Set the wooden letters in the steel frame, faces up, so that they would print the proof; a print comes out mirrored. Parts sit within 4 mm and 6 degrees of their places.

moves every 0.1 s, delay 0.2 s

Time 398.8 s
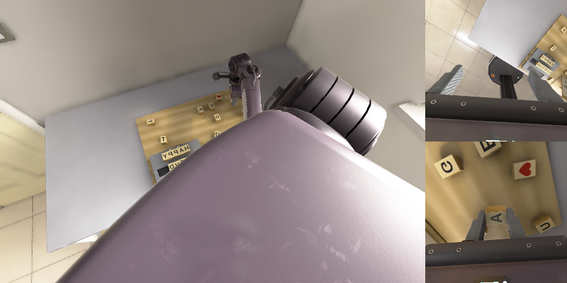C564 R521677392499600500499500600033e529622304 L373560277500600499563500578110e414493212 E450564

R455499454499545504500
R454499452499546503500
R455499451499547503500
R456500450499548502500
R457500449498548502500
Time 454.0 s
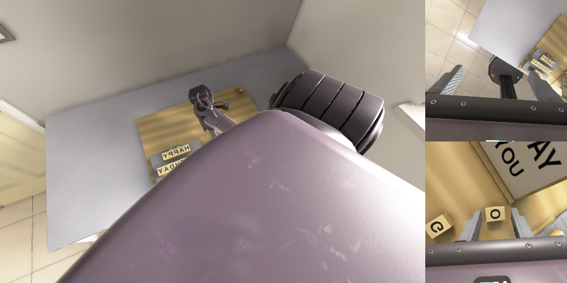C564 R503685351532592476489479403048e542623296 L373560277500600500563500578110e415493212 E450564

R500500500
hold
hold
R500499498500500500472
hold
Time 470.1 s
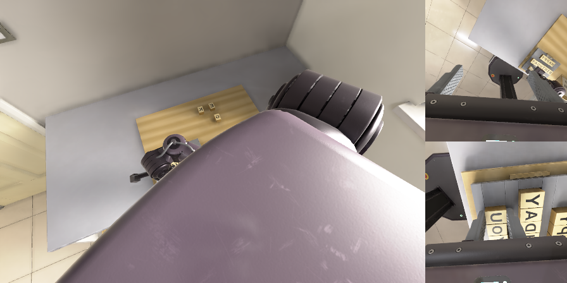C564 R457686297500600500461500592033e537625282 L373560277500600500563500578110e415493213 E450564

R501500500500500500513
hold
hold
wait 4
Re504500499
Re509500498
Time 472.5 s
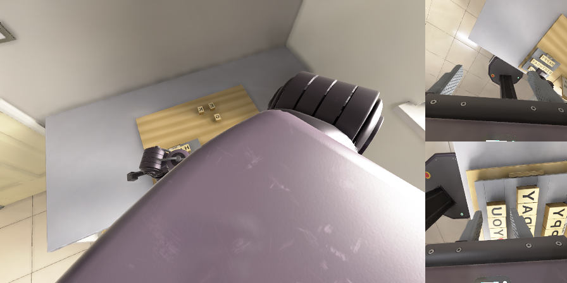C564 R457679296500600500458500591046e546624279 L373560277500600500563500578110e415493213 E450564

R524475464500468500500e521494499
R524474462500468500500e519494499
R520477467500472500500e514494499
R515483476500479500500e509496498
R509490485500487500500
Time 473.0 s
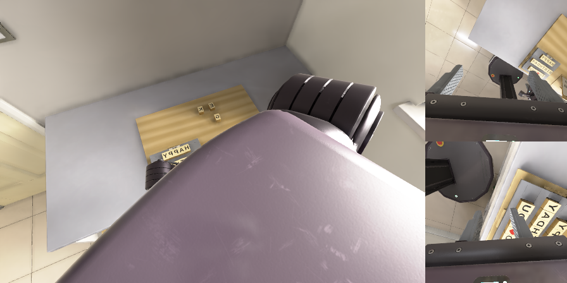C564 R467666280500600500420500560046e557621280 L373560277500600500563500578110e415493213 E450564

hold
R501499499
hold
hold
hold
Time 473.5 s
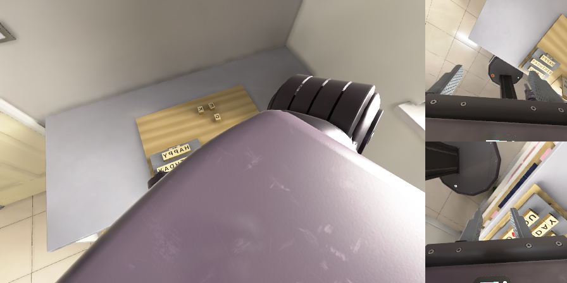C564 R472661273499600500409499541046e561619281 L373560277500600500563500578110e415493213 E450564

hold
hold
hold
hold
hold
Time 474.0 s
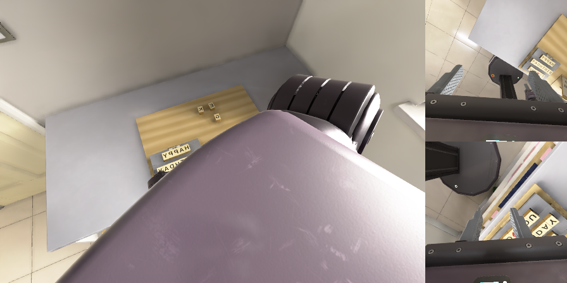C564 R472661273500600500409500541046e560619281 L373560277500600500563500578110e415493213 E450564

hold
hold
hold
hold
hold
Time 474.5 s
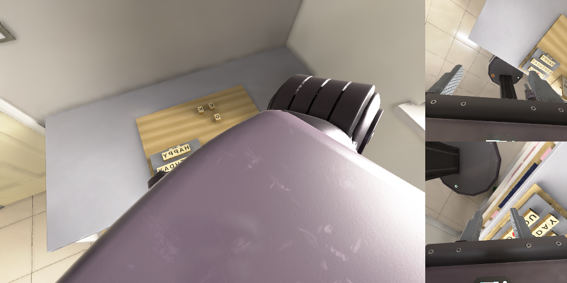C564 R472661273500600500409500541046e561619281 L373560277500600500563500578110e415493213 E450564

done
